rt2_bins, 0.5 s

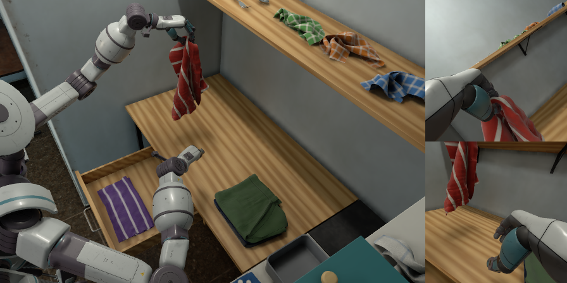R 732 -49 1024, 19 41 -89, 95 15 27, 52, tips 21 22 154, 30 95 155, 6 95 154. L 925 270 1409, 49 -13 -86, -83 24 -50, 0, tips 23 -54 151, 30 -72 155, 6 -68 152. Base. Camera 235 -977 2212, 39 58 -71, 84 -54 2

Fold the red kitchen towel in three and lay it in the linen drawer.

0 128 128 128 128 128 128 142 128 128 128 128 128 128 128 128 128 128 128 128 128 128 128 254 128 128 128 128 128 128 128 128 128 128 128 128
